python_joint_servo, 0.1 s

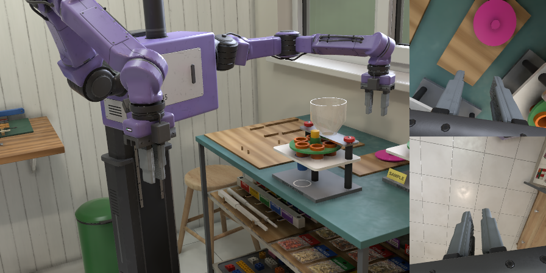R joints 164 27 -3 111 -14 -65 26, 454 -355 266, -1 0 -100, 0 100 0, 16. L joints 73 86 107 85 -55 -110 -50, 453 568 193, -1 -1 -100, 100 9 -1, 40. Torso joints 723. Base. Camera 1221 -915 634, -70 65 -30, 69 72 -7
right.servo_j([2.865, 0.478, -0.052, 1.930, -0.249, -1.127, 0.450])
right.gripper.move(0.016)
left.servo_j([1.272, 1.492, 1.871, 1.475, -0.966, -1.922, -0.878])
left.gripper.move(0.040)
torso.move(0.723)
base.move(0.000, 0.000, 0.000)

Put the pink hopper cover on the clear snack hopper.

left.servo_j([1.251, 1.418, 1.830, 1.254, -1.032, -1.814, -0.866])
